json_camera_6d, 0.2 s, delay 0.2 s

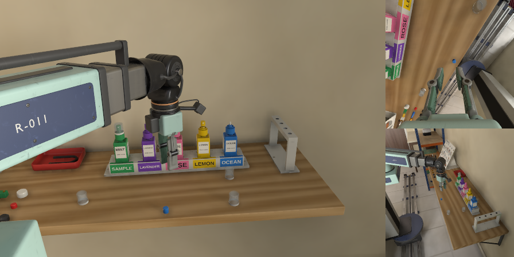R -60 79 799, 3 91 40, 54 33 -78, 28. Camera 530, -3 -91 -40
{"arm": {"position": [-0.060, 0.079, 0.799], "rotation": [0.841, -0.238, 0.486, 0.541, 0.326, -0.776], "gripper": 0.028}}

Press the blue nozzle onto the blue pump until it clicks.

{"arm": {"position": [-0.070, 0.168, 0.809], "rotation": [0.841, -0.235, 0.487, 0.540, 0.321, -0.778], "gripper": 0.031}}
